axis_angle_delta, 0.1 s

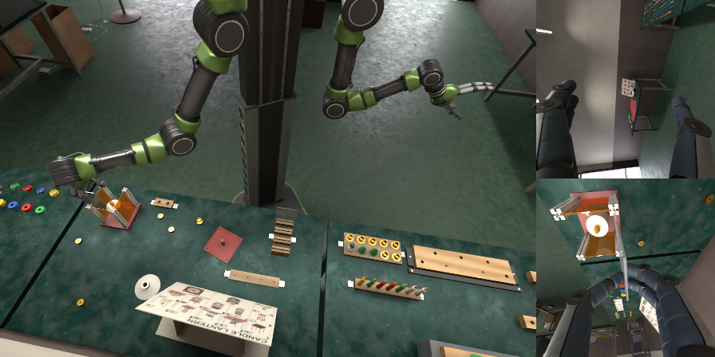R 55 -802 290, -12 -36 -93, 87 -49 8, 0, tips 0 -8 144, 12 6 146, -12 6 146. L 339 662 513, 49 86 -14, -8 -12 -99, 126, tips 0 75 145, 12 -74 147, -12 -74 147. Base. Camera 818 -401 1176, -53 24 -81, 38 92 3

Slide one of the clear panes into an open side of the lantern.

right position: -0.1 0.1 -0.5; gripper: 0.0; thumb: 0.0 1.7 -0.9; index: 0.0 -1.6 -0.8; middle: 0.0 -1.5 -0.8
left position: 0.0 0.0 0.0; rotation: -1.00 0.07 0.01 0.1; index: 0.0 0.0 0.0
base: 0.0 0.0 0.0
